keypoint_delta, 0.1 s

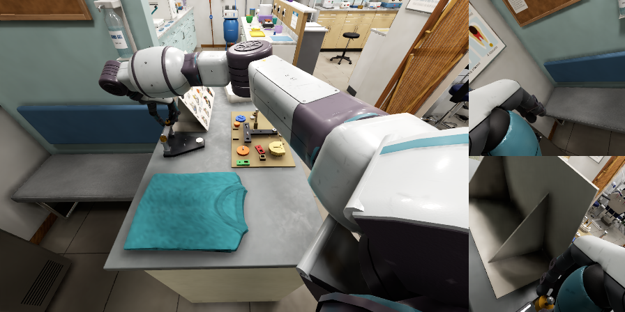R -302 460 674, 0 100 0, 82 0 57, 17, tips 21 39 153, 34 76 155, 9 76 155. L -562 103 207, 0 100 0, 73 0 -68, 119, tips 22 14 152, 30 -130 154, 6 -130 154. Base. Head -47 45. Camera 569, 0 71 70, 100 0 0

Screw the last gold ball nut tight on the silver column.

R500498499496500497504500502t499500500i500501500m500501500 L500500500
